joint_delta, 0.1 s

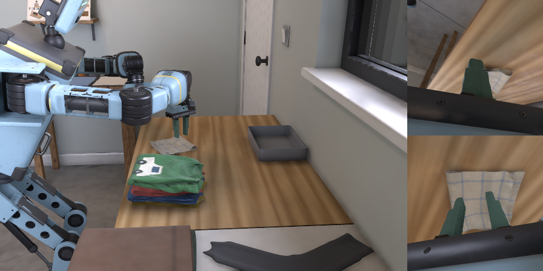R joints 114 20 -84 83 -96 94 -60, 559 -77 69, -1 0 -100, -84 -55 1, 33. L joints 101 48 -69 129 -96 79 2, 418 115 100, 9 -39 -92, 97 25 -1, 0. Torso joints 362. Base. Camera 392 -1480 602, 17 92 -36, 98 -18 0

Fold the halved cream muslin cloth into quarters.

R495539498564500499460495 L500500500500500500500501
